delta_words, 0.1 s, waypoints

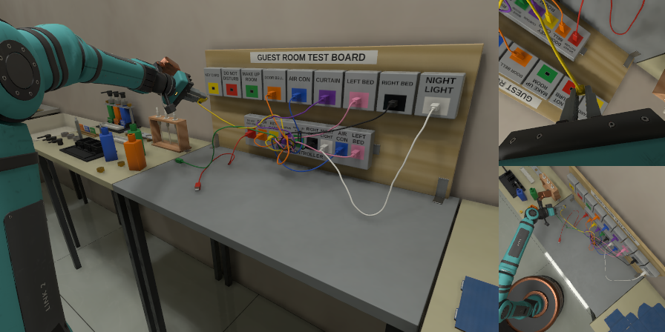R -178 189 1063, 65 43 63, -69 68 24, 14. Camera 446, -2 39 92, 100 5 0

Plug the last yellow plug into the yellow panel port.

R left 7 up 1 away 19 tipnear 2 cw 3 tipright 7 close 14
